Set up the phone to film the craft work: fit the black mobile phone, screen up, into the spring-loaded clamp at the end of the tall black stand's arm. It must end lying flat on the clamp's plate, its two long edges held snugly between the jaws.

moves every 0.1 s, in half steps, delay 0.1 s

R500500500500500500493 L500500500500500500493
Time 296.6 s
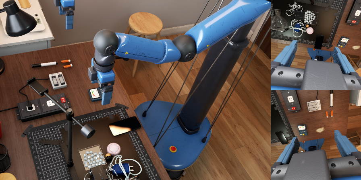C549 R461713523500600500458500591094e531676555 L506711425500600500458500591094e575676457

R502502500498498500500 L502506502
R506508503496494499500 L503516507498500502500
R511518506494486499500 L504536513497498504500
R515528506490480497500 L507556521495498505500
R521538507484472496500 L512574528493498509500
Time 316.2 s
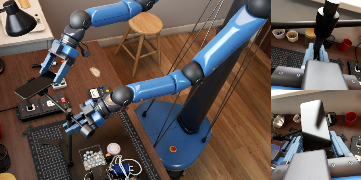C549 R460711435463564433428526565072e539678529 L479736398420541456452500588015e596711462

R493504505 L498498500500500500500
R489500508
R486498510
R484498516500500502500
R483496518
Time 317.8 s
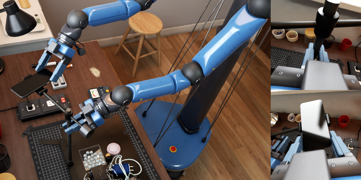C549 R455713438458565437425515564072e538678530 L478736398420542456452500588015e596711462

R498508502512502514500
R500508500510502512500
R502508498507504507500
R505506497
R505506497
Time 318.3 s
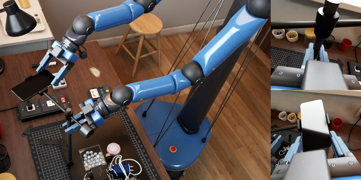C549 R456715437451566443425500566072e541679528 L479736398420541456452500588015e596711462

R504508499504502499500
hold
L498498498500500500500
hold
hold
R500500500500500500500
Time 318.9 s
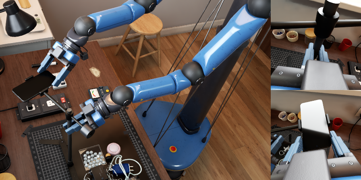C549 R457715437450566444425500566072e541679527 L479736398420541456452500588015e596712462

hold
hold
hold
R500498500
hold
hold
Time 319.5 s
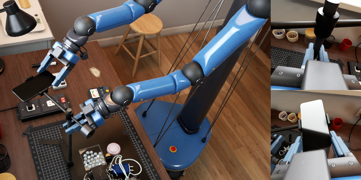C549 R457715437451566444425500566072e541679527 L479736398420541456452500588015e596712462

hold
R500500500500500500520 L500498500500500500540
hold
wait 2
L500500500
hold
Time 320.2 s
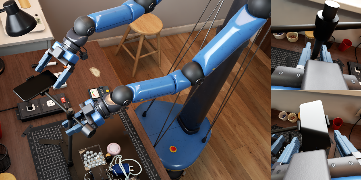C549 R457715437451566444425500566092e541679527 L479736398420541456452500588034e596711462

hold
hold
R502498502
R505500505 L509500505
R511500510502502500500 L523500511
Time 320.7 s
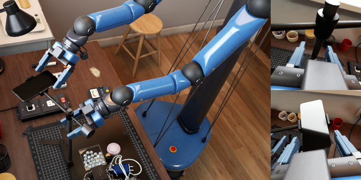C549 R457715437451566444425500566092e541679527 L479736398420541456452500588055e596711462

R517492519 L538500520
R526482528 L551500526
R535474540 L558498531
R543472549 L560498533
R547474553 L556500531
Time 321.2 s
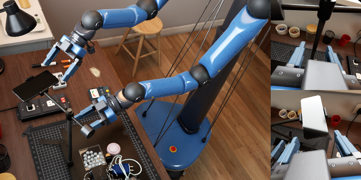C549 R464711444450567445425499567092e546690532 L491736405420541456452500588055e607719468

R543478549 L549500525
R531484535 L536500519
R519490523 L523502511
R509496509
L502500500
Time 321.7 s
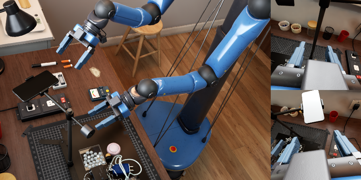C549 R473706455450566445425499567092e552701539 L502736410420541456452500588055e618724474

hold
R500498500
hold
hold
hold
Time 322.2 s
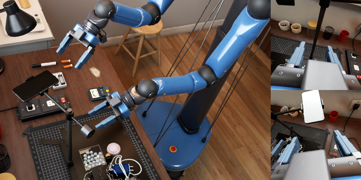C549 R473706454450567445425499567092e552701539 L502736410420541456452500588055e618724474

R500500500
hold
hold
hold
hold
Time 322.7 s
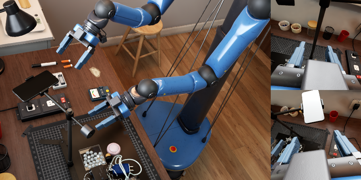C549 R473706454450567445425499567092e552701539 L502736410420541456452500588055e618724474

hold
hold
hold
hold
hold
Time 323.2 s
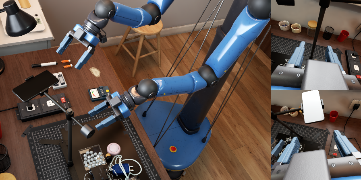C549 R473706455450567445425499567092e552701539 L502736410420541456452500588055e618724474

done
